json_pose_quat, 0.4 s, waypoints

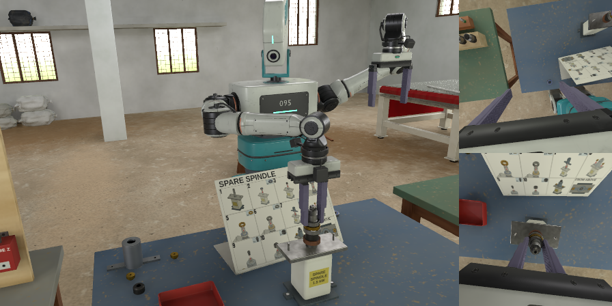R 587 -147 230, 0 0 -100, 6 100 0, 36. L 341 300 478, 0 0 -100, 0 -100 0, 128. Base. Camera 1352 -633 689, -91 31 -29, 33 94 -4
{"right": {"position": [0.587, -0.147, 0.230], "rotation": [0.001, -0.029, -1.000, -0.001], "gripper": 0.036}, "left": {"position": [0.341, 0.300, 0.478], "rotation": [0.000, 1.000, 0.000, 0.000], "gripper": 0.128}, "base": [0.000, 0.000, 0.000]}

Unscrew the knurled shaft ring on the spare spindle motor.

{"right": {"position": [0.588, -0.147, 0.231], "rotation": [-0.002, -0.004, -1.000, 0.002], "gripper": 0.050}}
